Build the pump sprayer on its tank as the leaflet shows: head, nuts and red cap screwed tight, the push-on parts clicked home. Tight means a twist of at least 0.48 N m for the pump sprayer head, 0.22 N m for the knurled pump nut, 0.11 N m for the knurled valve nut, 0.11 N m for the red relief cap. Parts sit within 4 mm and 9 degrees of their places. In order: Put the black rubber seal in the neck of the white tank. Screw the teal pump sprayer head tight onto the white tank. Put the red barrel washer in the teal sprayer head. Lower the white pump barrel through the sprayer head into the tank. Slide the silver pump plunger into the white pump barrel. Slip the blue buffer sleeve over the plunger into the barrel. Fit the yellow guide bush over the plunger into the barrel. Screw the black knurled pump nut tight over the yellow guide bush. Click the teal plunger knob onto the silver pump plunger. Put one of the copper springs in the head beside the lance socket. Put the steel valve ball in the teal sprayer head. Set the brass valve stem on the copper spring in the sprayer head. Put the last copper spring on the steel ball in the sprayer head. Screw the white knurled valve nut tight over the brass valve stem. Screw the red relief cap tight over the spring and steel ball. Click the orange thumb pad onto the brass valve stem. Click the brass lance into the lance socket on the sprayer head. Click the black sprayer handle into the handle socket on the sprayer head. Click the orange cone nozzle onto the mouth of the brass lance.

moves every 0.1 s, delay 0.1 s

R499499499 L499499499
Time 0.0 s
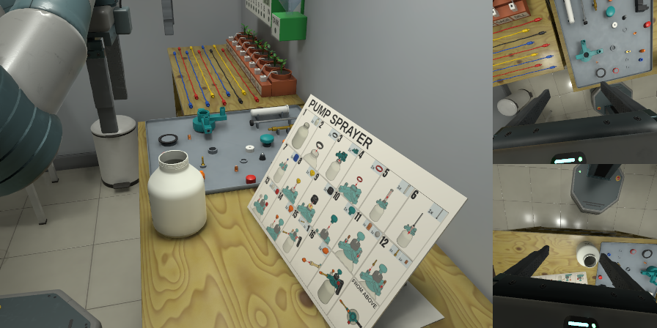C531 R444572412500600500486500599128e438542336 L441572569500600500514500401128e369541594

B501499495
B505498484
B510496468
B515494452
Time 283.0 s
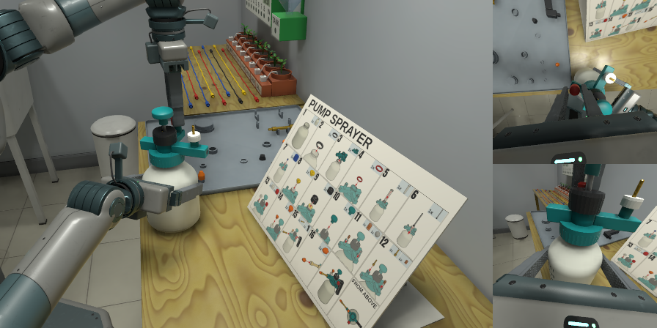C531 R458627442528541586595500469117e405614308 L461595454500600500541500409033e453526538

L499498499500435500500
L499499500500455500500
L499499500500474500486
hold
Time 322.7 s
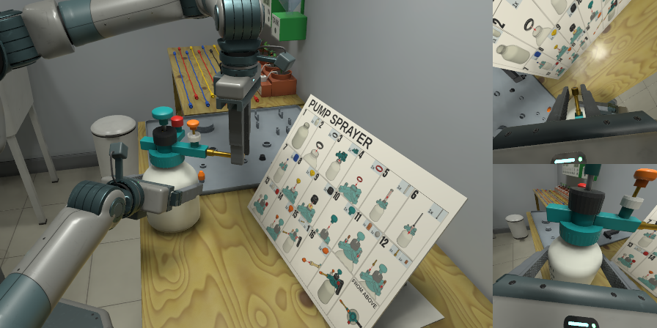C531 R458627442528542586595500469117e405614308 L496602428500600501473500404030e470538509

L517476539500491497500
L525484556500487495500e485496540
L530493567501484495503e482499545
L532500572501483494500
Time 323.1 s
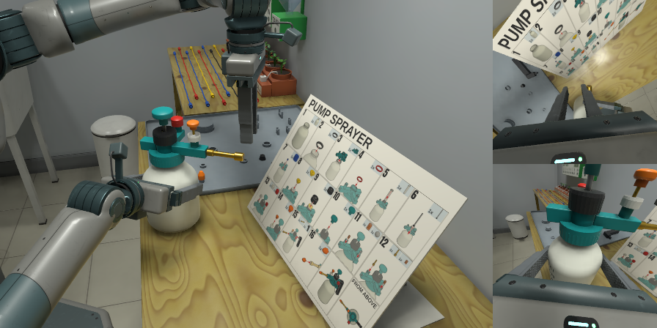C531 R458627442528542586595500469117e405614308 L501596440503600501482501402036e467535516

L533504573501482494500
L532509573500482494500
L531513571500483494503
L530520568500484494500e481515536
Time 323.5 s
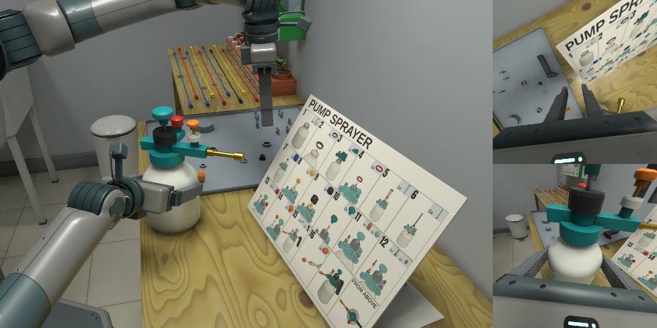C531 R458627442528542586595500469117e405614308 L511598462508600502500502400039e461537530

L528527563500485494500
L524536555500486494500
L521545548500488495500
L516552538500491496500
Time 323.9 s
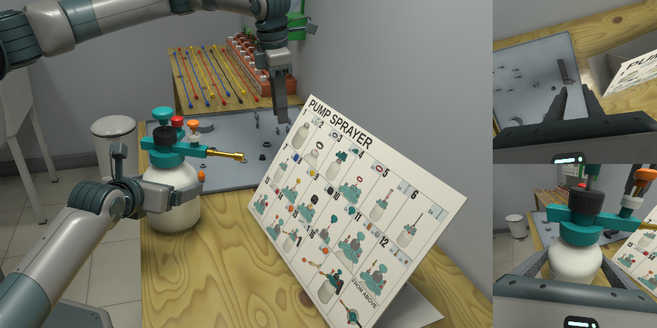C531 R458627442528542586595500468117e405614308 L520606481513599503516500401039e455542542

L512556529500493497500
L508558520e498524506
L505557513500497498500e500520502
L502550507
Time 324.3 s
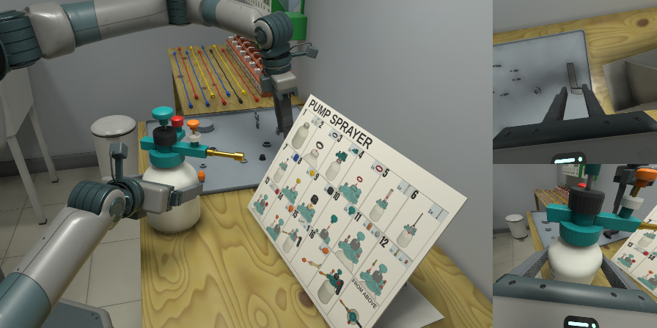C531 R458627442528542586595500469117e405614308 L525624490516599504524500403039e453550546

L500539503
L499524501
hold
hold
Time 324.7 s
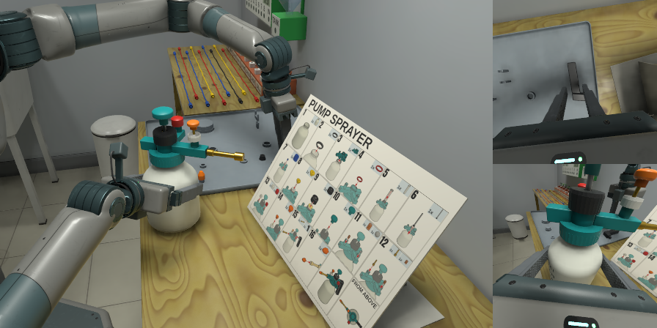C531 R458627442528542586595500469117e405614308 L525636491516599504525500403039e453554547

hold
L499499499
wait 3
L499498499
L499498498
hold
hold
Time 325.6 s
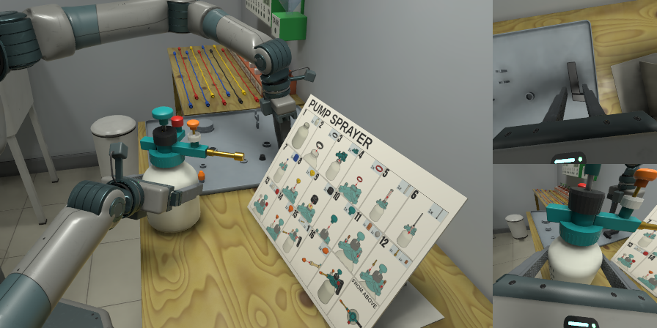C531 R458627442528542586595500469117e405614308 L525637491517599504524500403039e453555547

hold
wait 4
L499505500501499500500
L499512501
L498519501
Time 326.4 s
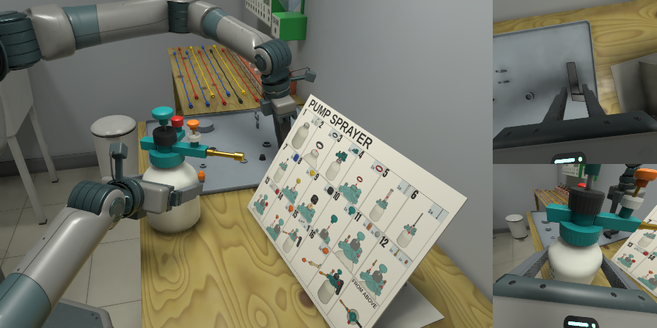C531 R458627442528542586595500469117e405614308 L525637491517599504525500403039e453555546

L498521501
L498520500
L499518500500500499500
L499513500
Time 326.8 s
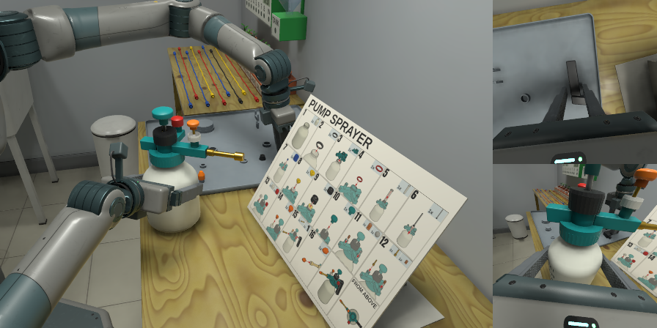C531 R458627442528542586595500469117e405614308 L525644491516599505525500403039e454558546

hold
hold
hold
hold
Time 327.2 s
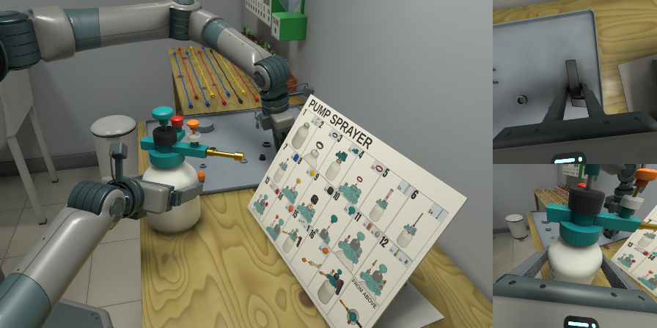C531 R458627442528542586595500469117e405614308 L525646491517598505525500403039e454559546

L499499499500500500461
hold
hold
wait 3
L497488499499499500500
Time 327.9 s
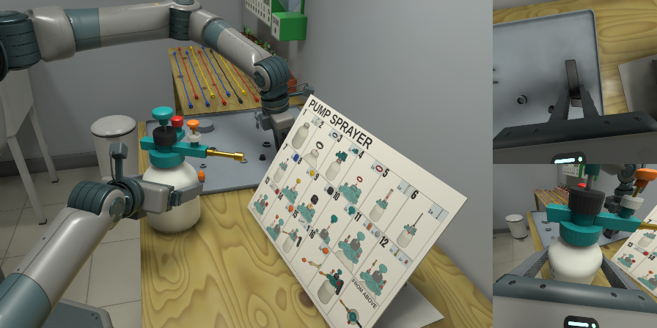C531 R458627442528542586595500469117e405614308 L525647491517598505525500403024e454559546

L492478498497498501500
L476469496491494503500
L457466494484489507500e473491530
L438468492478484511500e462493540
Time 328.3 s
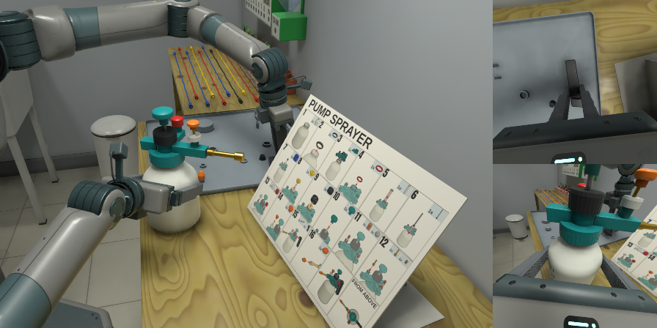C531 R458627442528542586595500469117e405614308 L522641491516599501529496404024e452558548

L427472490474481514500
L420476488472479517500
L417479487471478519500
L416479486471478521500
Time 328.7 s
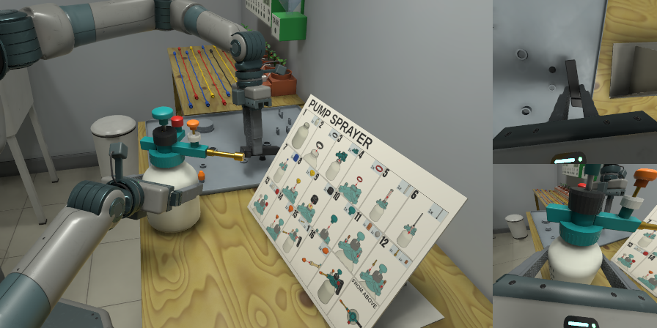C531 R458627442529542586595500468117e404614308 L501633488505597477548478415024e439557561

L415479485471479523500
L416477482472480525500
L417476478472480526500
L419474473472481529500
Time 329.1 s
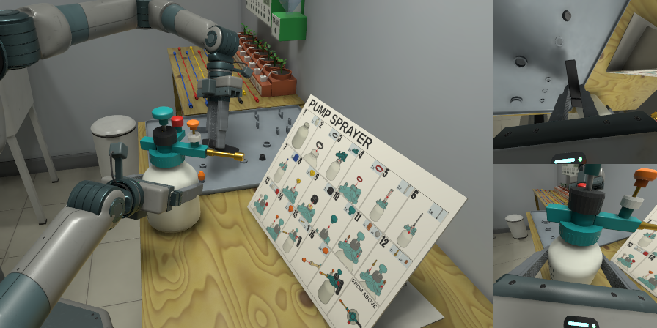C531 R458627442529542586595500468117e404614308 L476627484492586449571470437024e421558574

L421473468473482530500
L426472463474484531500
L434473461476486530500
L448476463480490526500
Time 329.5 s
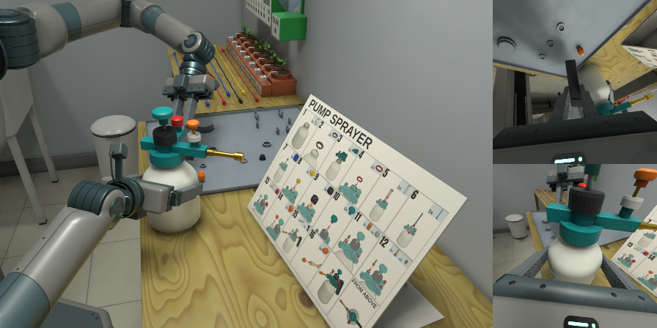C531 R458627442529542586595500468117e404613308 L452619474481564426589480459024e406559581

L461480469485493521500
L474486476489495515500
L481489481492496512500
L481489478492497512500
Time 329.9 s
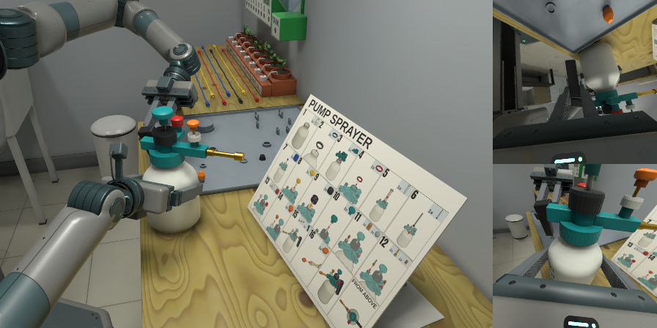C531 R458627442528542586595500469117e405613308 L440614465475547415595494469024e402559582

L476486470490496516500
L470483460487496521500
L468482454485496524500
L476486462488497519500
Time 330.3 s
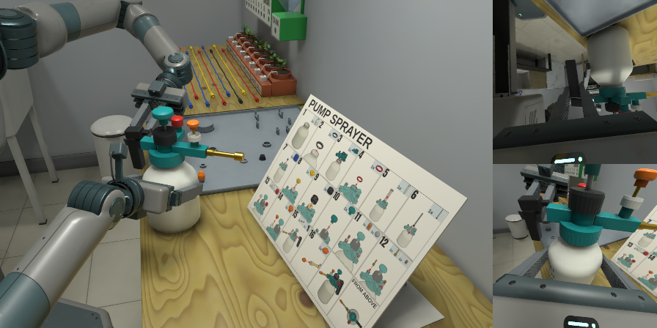C531 R458627442529542586595500468117e405613308 L433610456471533410596508472024e404560581

L486492476492498512500
L495498488496499506500e509508495
Re501501500 L498500494e505509497
L500501495499500502500e503510497
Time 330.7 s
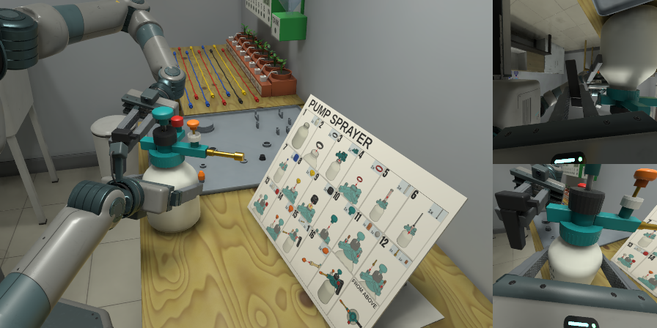C531 R458627442528542586595500469117e405614308 L429608448469520407594519473024e410562579

L501500496e503509497
L501501496499499501500e503508497
L501501496499499501500e503508497
L501501496499499501500
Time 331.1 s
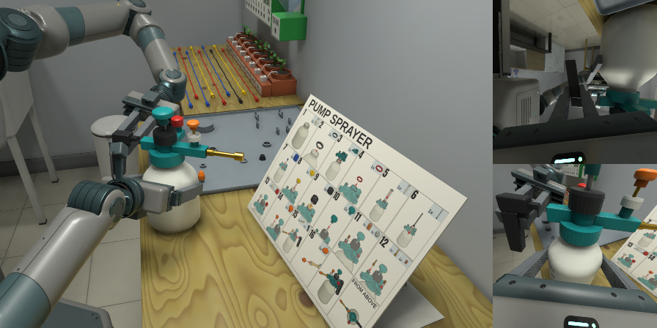C531 R458627442528542586595500469117e405614308 L429608447469519407594520473024e410565579

L501501496499500501500
L500501496499500501500
hold
hold
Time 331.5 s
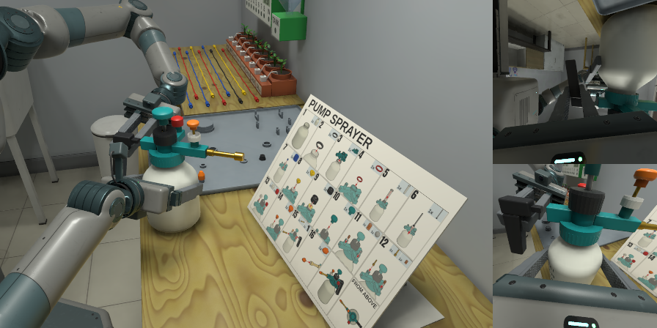C531 R458627442528542586595500469117e405614308 L430609446469517406594521473024e411566578

L499499499
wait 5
L500500499
L501500498
L502501498
L503500498
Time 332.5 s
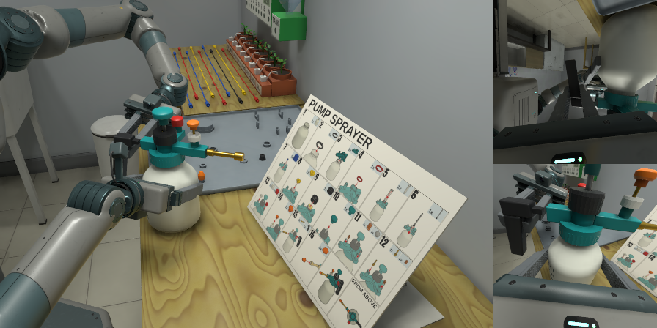C531 R458627442528542586595500469117e405614308 L430609446469517406594521473024e412567578

L503500498
L503499498
L503499498
L503499498
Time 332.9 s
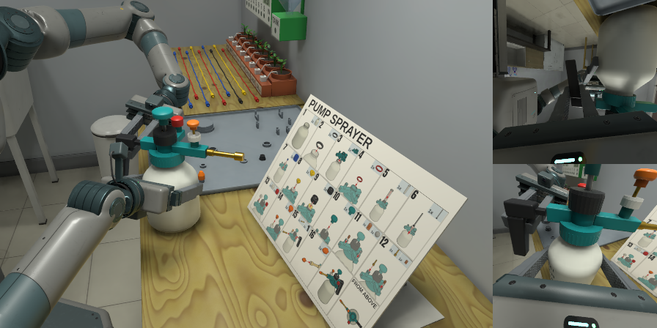C531 R458627442528542586595500469117e405614308 L431609445469517406594521473024e413568577

L503499498
L504499498
L505499498
L506499498
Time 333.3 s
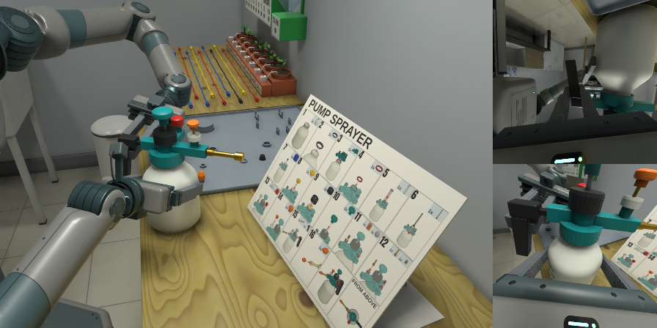C531 R458627442528542586595500469117e405614308 L433609445469517406594521473024e413568577

L505500498
L504500498
L503500498
hold
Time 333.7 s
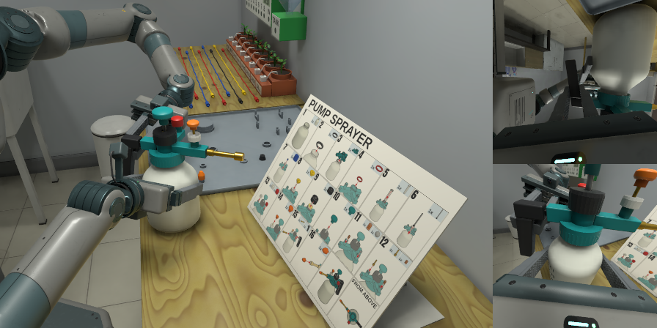C531 R458627442529542586595500468117e405614308 L435609444469517406594521473024e415569576

L502499499
L502499499
L502499499
L503500498
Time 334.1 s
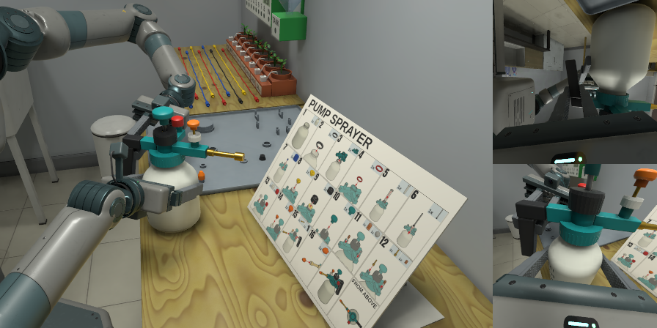C531 R458627442528542586595501468117e405614308 L435609444469517406594521473024e415570576

L503500498
L504500498
hold
L504500498
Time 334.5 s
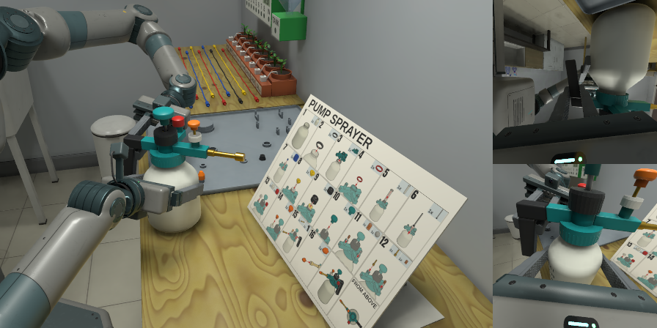C531 R459627442529542586595501468117e405614308 L436609444469517407594521472024e415570576

L504500498
hold
hold
hold
L500500500
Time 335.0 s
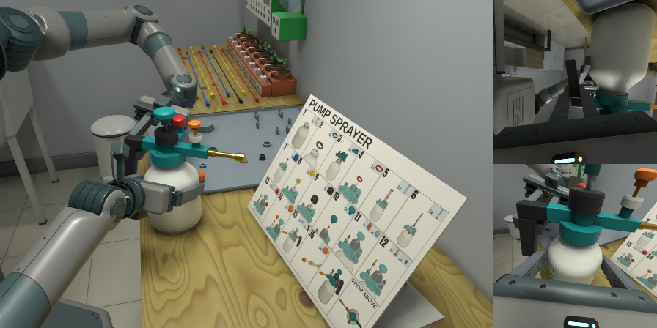C531 R459627442529542586595501468117e405614308 L436609444468517407594521472024e416570576

L497500500501499500514
hold
hold
hold
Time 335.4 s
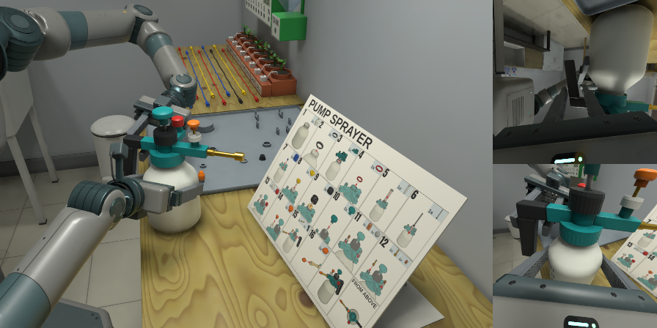C531 R459627442529542586595500468117e405614308 L436609444469518407594521473038e416570576

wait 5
L498500500
hold
hold
hold
L502498509
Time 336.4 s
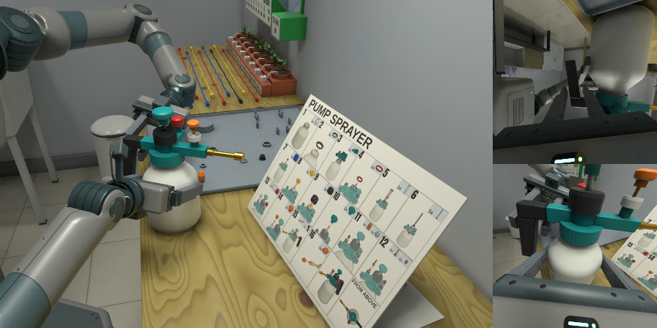C531 R458627442529542586595500468117e405614308 L436609444469518407594522473038e415570576

L506496519499500497500
L514498530499500483500
L519502536498501466500
L524507534498503449500
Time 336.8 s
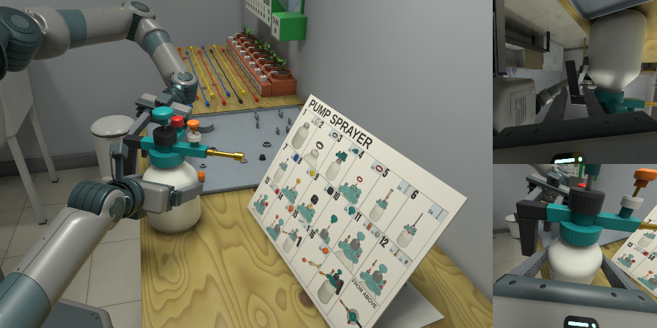C531 R458627442529542586595500468117e405614308 L437609448470518406595518473038e413567578

L525511529498505437497
L525514523499507431500
L526515520501509428500
L525516518504512427500
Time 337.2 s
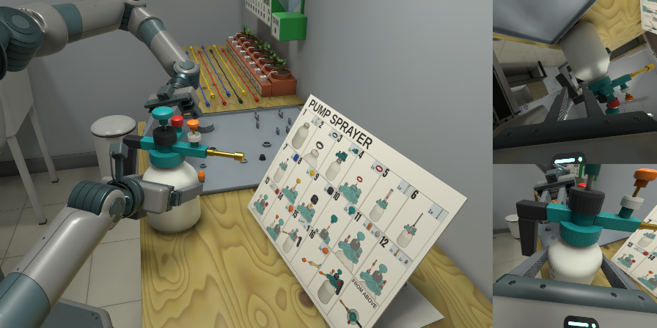C531 R458627442529542586595500468117e404614308 L445612458481530407588462470035e406560581

L525516517507513427500
L524516516509515427500
L525515515512516428500
L525515515514518428500
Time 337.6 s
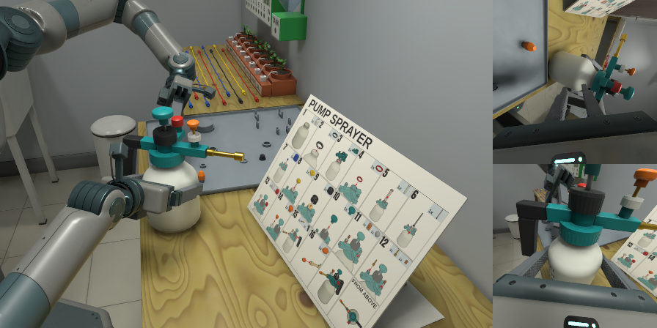C531 R458627442529542586595500468117e405614308 L453617464498543410533415459035e402555582

L525515515517519429500
L525516516520520430500
L524516515522519433497
L521515514521517442500
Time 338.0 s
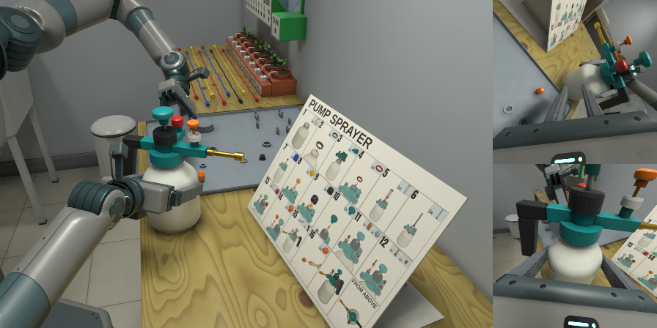C531 R458627442529542586595500468117e405614308 L461622468517551416460425447035e399552583

L517514511519515452497
L514513510518513460500
L512514508515511467500
Re501500500 L509515506512508475500e509499497
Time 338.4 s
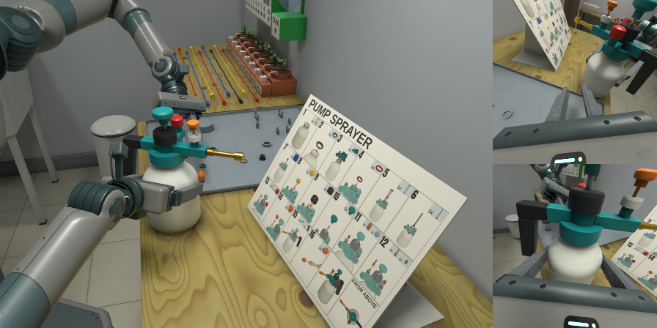C531 R458627442529542586595500468117e405614308 L467627472533554422420472447032e398552583

L506516504508506482500e509501497
L503512503505503489500e508500498
L501507502
L499502501502500497500
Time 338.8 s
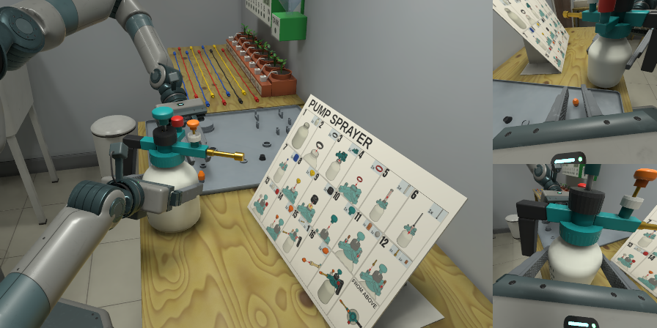C531 R458627442529542586595500469117e404614308 L470632474539553425412497452032e400552583

hold
hold
L499499499
hold
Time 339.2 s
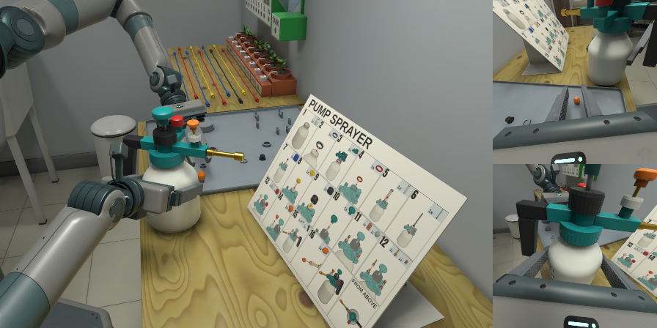C531 R458627442529542586595500469117e404613308 L470633474540553425412500452032e401551582

hold
hold
hold
L499499499500500500500
hold
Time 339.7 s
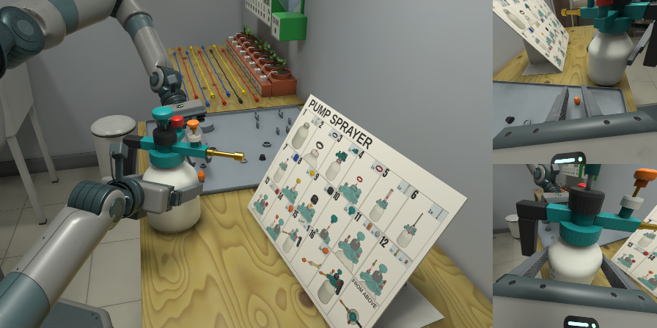C531 R458627442529542586595500469117e404613308 L470633474540553425412500452032e401551582

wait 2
L498505499
L498512499
L498519499
L499521499
L499520499
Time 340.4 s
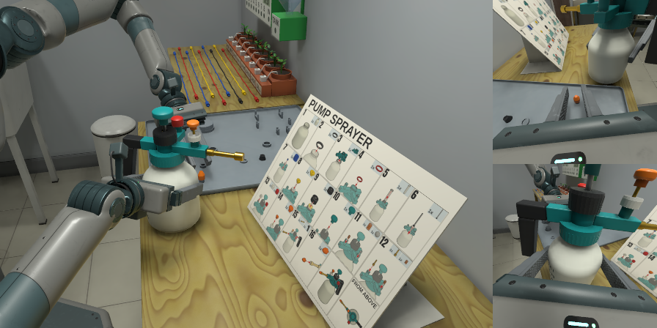C531 R458627442529542586595500469117e404613308 L470636474540553425412500452032e402553582

L499518500500499500500
L499513499
hold
hold
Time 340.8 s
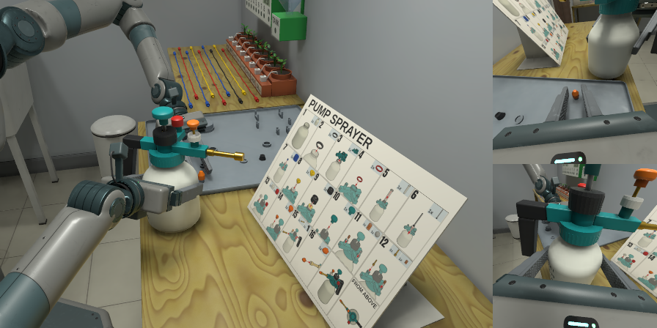C531 R458627442529542586595500469117e404613308 L470642474540553425412500452032e404557582

hold
hold
L499499499500500500468
hold
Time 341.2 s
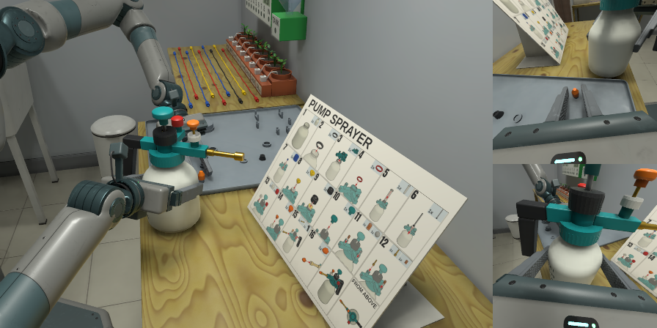C531 R458627442528542586595500469117e404613308 L470643474541553425412499452032e404558582

hold
hold
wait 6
L499487499
L500474499500499502500
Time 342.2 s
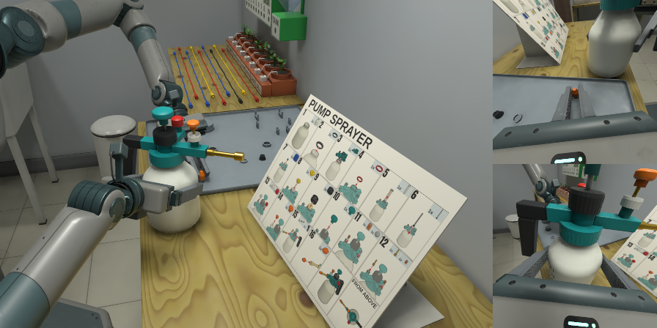C531 R458627442528542586595500469117e404613308 L470643474540553425412499452017e404558582

L507456501499495510500
L514443501498490519500
L522434502497485528500e495478500
L527431501497482534500e503490498
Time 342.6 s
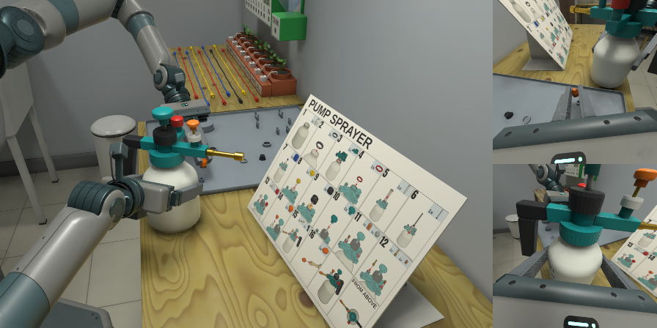C531 R458627442528542586595500469117e404613308 L473631475539556427416489447017e402552582

L528438495500482535500
L528447489503484533500
L527457484506486530500
L526466481509489527500
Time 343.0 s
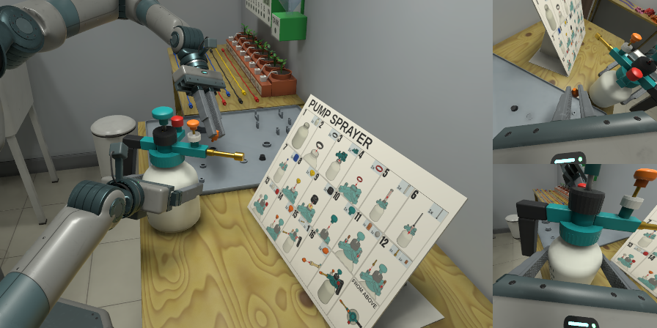C531 R458627442529542586595500469117e404613308 L482613473528569433435462434017e405553581

L524474476512491525500
L523479471514494524500
L524483464517496524500
L525486457520498525500
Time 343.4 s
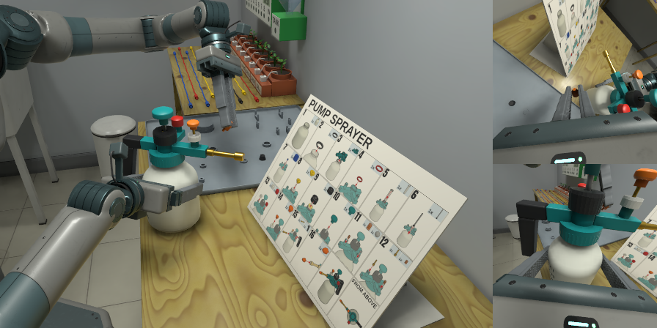C531 R458627442529542586595500468117e404613308 L490605466513581444454455424017e426575569

L526488450523499526500
L527489443525501527500
L527491440526503527500e580466379
L525492441525504526500e563451387
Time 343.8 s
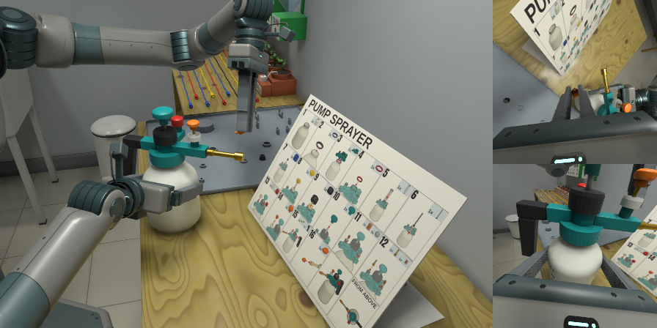C531 R458627442528542586595500469117e404613308 L499601452489592463467461414017e455580539

L523493446524504524500e548440393
Re501499500 L519494453521504520500e534441401
Re501499501 L513498461518503517500e522447414
L507502468515502514500e512453425
